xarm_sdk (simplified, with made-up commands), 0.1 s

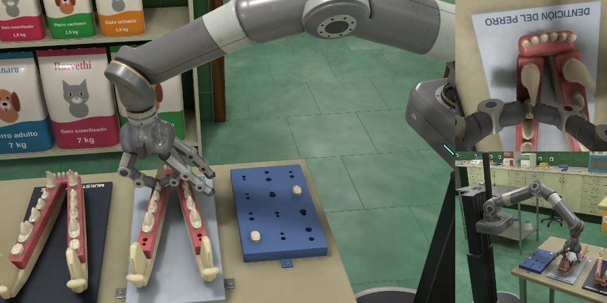R 703 -131 1027, -8 2 -100, -95 31 8, 7, tips 0 -18 158, 30 111 167, 0 12 160, -30 115 165. Base. Camera 762 763 1754, -19 -79 -59, -97 25 -2
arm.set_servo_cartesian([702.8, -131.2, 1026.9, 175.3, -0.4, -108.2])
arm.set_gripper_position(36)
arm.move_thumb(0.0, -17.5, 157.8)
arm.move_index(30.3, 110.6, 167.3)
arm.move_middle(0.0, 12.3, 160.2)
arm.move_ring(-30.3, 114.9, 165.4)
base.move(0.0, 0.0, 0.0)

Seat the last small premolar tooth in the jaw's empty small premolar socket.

arm.set_servo_cartesian([701.2, -131.4, 1023.7, 174.7, -0.4, -108.2])
arm.set_gripper_position(0)
arm.move_thumb(0.0, -15.0, 156.9)
arm.move_index(30.3, 104.5, 171.4)
arm.move_middle(0.0, 7.4, 158.2)
arm.move_ring(-30.3, 113.4, 165.8)
base.move(-0.1, 0.0, 0.0)
